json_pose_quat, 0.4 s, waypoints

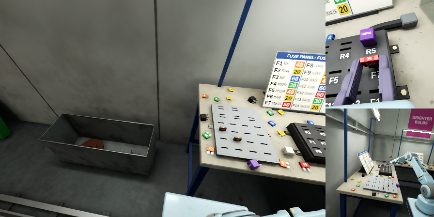R 429 -623 77, 90 1 -44, 1 -100 0, 28. Base. Head 9 46. Camera 20 198 551, 69 11 -71, 16 -99 0
{"arm": {"position": [0.429, -0.623, 0.077], "rotation": [0.001, -0.848, -0.004, -0.530], "gripper": 0.028}, "base": [0.000, 0.000, 0.000], "head": [0.164, 0.795]}

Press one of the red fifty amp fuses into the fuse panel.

{"arm": {"position": [0.429, -0.623, 0.057], "rotation": [0.003, -0.852, -0.003, -0.524], "gripper": 0.000}, "head": [0.164, 0.793]}
